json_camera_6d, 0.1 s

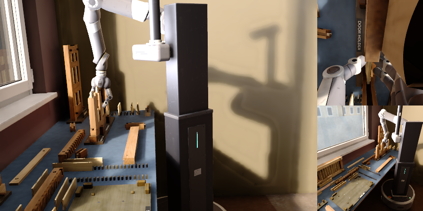R -350 -7 1909, -3 99 16, -100 -3 -5, 16, tips 0 -21 176, 30 19 178, 0 19 178, -30 19 178. Base. Camera 529, -4 -98 -21
{"arm": {"position": [-0.350, -0.007, 1.909], "rotation": [0.045, 0.161, -0.986, -0.998, -0.027, -0.050], "gripper": 0.016, "thumb": [0.000, -0.021, 0.176], "index": [0.030, 0.019, 0.178], "middle": [0.000, 0.019, 0.178], "ring": [-0.030, 0.019, 0.178]}, "base": [0.000, 0.000, 0.000]}

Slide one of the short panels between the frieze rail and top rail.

{"arm": {"position": [-0.350, -0.013, 1.907], "rotation": [0.045, 0.161, -0.986, -0.998, -0.027, -0.050], "gripper": 0.017, "thumb": [0.000, -0.021, 0.176], "index": [0.030, 0.019, 0.178], "middle": [0.000, 0.019, 0.178], "ring": [-0.030, 0.020, 0.178]}, "base": [0.000, 0.000, 0.000]}
